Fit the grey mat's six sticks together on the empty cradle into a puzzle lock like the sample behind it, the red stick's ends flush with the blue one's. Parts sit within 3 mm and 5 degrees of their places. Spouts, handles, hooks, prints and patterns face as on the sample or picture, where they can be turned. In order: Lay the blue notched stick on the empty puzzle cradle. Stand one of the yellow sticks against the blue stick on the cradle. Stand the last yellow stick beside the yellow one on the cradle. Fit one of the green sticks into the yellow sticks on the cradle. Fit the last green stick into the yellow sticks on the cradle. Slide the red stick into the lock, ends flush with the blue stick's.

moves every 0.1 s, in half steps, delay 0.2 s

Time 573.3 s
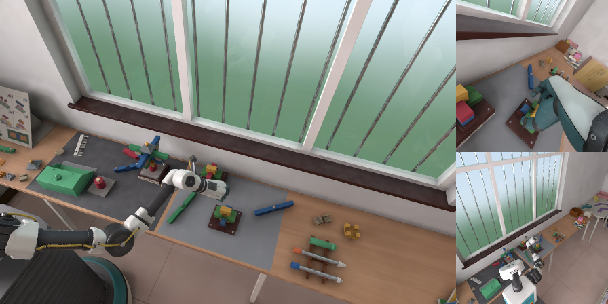C550 R497768418514597520599486499030t515515625i515576625m506544574r490540566l479539559e410742351

R420464586506474494500t500498500i500499500
R419462583508474498500t501504499i501493499m500500499r500500499l500500499
R419460581509476496500t501500500i500499500m499500500r499500500l501500500
R416456577511476497500t501507499i501493499m500500499r500500499l500500499
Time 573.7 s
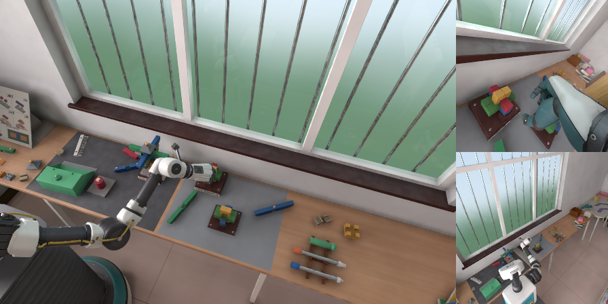C550 R482762436515596525597481516025t515519624i515574625m506544574r490540566l479539559e403746358

R414454573511476497500t500500501i500502500m500500501r500500501l500500501
R412452568509476496500t499500500
R409456566508478498500m500500501
R404458566508478498500
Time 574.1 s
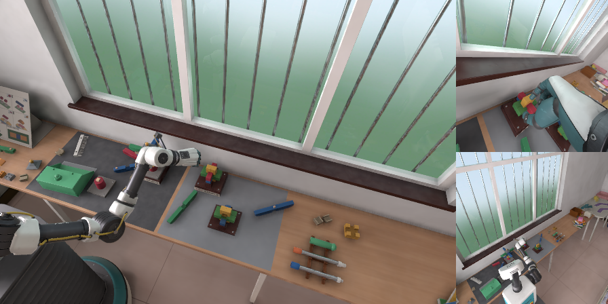C550 R466754451512593534592477530019t516523624i516570625m506543574r490540566l478539559e396749366

R403458563508476498500
R401454559506476497500
R402448553508478498500
R401448550508480498500
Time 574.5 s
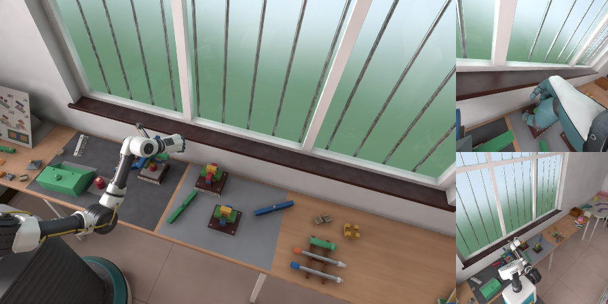C550 R447747464508591540586473543022t515521624i516572625m506543575r490540567l478539560e387751374

R400450548509482500500
R399462547506484506500
R398490548496486511500
R398518551488486514500
